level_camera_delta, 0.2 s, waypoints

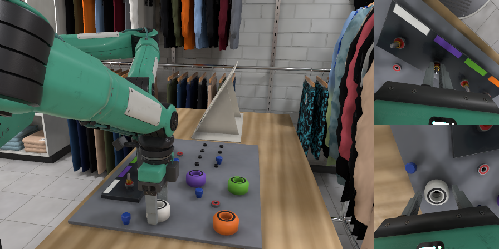R -62 389 600, 0 100 0, 21 0 98, 68. L -128 371 798, 0 100 0, -23 0 97, 12. Base. Camera 421, 0 30 95, 100 -1 0

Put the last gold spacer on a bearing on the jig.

R500500500500499500454 L500500500500500500510 B500500500
